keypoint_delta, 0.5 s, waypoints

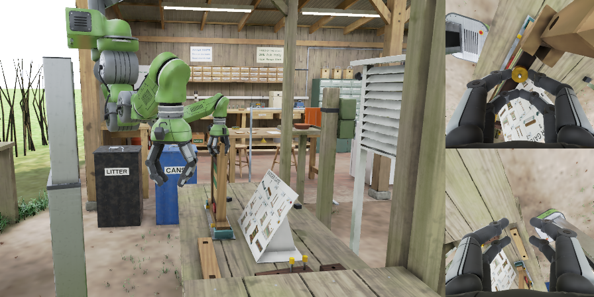R -120 227 838, 1 100 1, -99 1 16, 34, tips 19 -25 147, 18 25 147, -18 24 146, -18 -25 147. L -15 338 1718, 0 100 -1, 80 1 60, 21, tips 19 18 146, 18 -19 146, -18 -5 141, -18 5 141. Base. Camera 1364, 0 18 98, 100 -1 0

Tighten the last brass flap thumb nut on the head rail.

R500500500504500499495500500i500500500m500500500r500501500 L483499496494500469509500535t500494499i500508498m500494504r500506504 B500500500
